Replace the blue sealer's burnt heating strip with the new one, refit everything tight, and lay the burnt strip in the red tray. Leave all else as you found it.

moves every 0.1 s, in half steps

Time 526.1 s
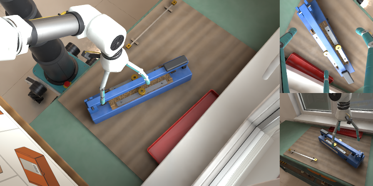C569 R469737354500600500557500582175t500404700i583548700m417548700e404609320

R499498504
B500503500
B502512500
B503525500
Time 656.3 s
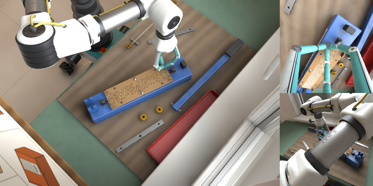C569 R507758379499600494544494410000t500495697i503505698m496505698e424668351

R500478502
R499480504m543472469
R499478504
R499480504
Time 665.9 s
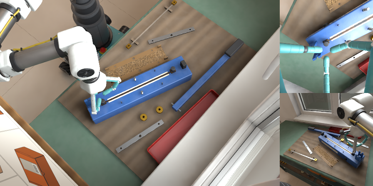C569 R451752343500600500583500445023t500481666i516509666m485509666e361697349

Rt500496503m495503503
hold
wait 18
R499512504
R499528504
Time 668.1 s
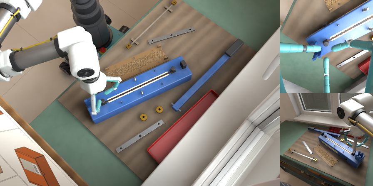C569 R451753343500600500583500445029t500479668i518510667m482511667e361697349

R498542502
R498546502
R500546502
R499546504
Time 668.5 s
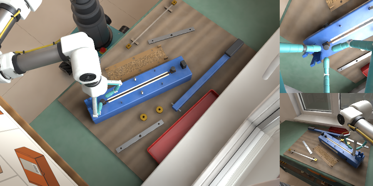C569 R451760343500600500583500445029t500479668i518510667m482511667e360699349

R499544504
R500540502
R500526502
hold
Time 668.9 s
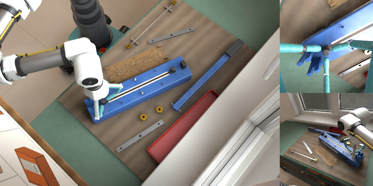C569 R451768343500600500583500445029t500479668i518510667m482511667e360700350

hold
Rt500503500i498499500m502499500
Rt500505500i496498500m504498500
Rt500505500
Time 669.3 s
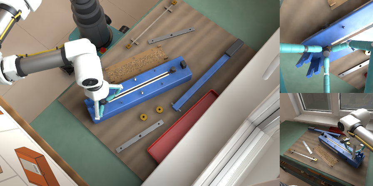C569 R451768343500600500583500445023t500483667i516509667m484509667e360700350

Rt500505500i496498500m504498500
Rt500505500i496498500m504498500
Rt500505500i496498500m504498500
Rt500499499i496497500m504498500
Rt500501499i500499500m500499500
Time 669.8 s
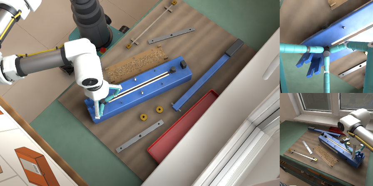C569 R451768343500600500583500445015t500485668i512507668m489507668e360700350

Rt500506496i494496496m505497496
Rt500512494i489494493m510494493
Rt500515491i485492490m514492490
Rm514492492
R500496502t500513492
Ri486491492
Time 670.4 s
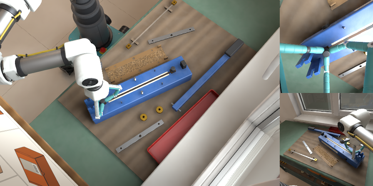C569 R451768343500600500583500445012t500487667i511507666m489506666e359700350

hold
Rt500511494i488493493m511493494
hold
R500494502
R500488502
R500484502
R500480502t500512493i487491492m513493493
R499480504t500510494i488492492m511493493
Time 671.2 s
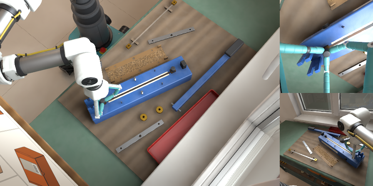C569 R451767343500600499583500445012t500488666i511507667m489507666e360700350

R502482502t500509495i489492493m511493494
R501484504t500508496i490494494m509494495
R499488504
hold
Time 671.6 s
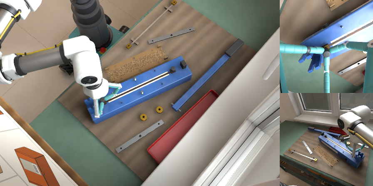C569 R451764343500600500583500445012t500488666i511507667m489507667e360700349

hold
hold
R500476502
R500456498
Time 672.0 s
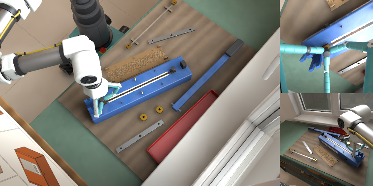C569 R451763343500600500583500445012t500488666i511507667m489507667e360699350

R505440478500494500500
R508440453500488500500
R515466417500480500500e523486488
R519502392500474500500
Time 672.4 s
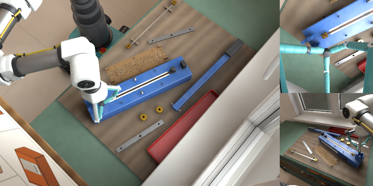C569 R453755334500600500587500451012t500488666i511507667m489507667e362698348

R520544384500472500500
R519576390498474500500i490493493m510493493
R515604411498478500500t500509495i488492492m512493492
R510616431496484499500t500511494i487491491m513492491
